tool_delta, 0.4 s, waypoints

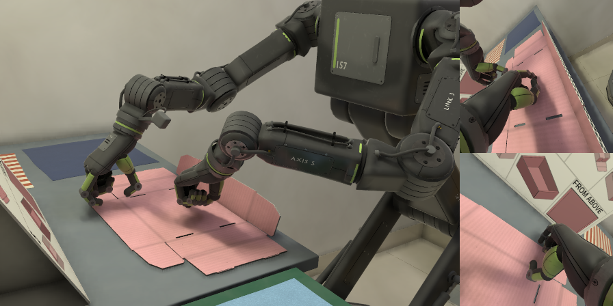R -215 415 952, 11 99 6, -83 13 -55, 28, tips 17 17 107, 16 76 108, 6 44 74, -10 40 66, -21 39 60. L -38 430 928, -2 100 3, 69 3 -72, 0, tips 33 -78 94, 29 -110 121, 5 -40 64, -10 -37 58, -22 -38 55. Base. Camera 438, 1 31 95, 100 -3 0

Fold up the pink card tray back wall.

R500500500500500500499t500500500i500500500m500500500r499500500l500501500 L509504503497500500500t500499501i497505502m500500500r500500500l501500500 B500500500
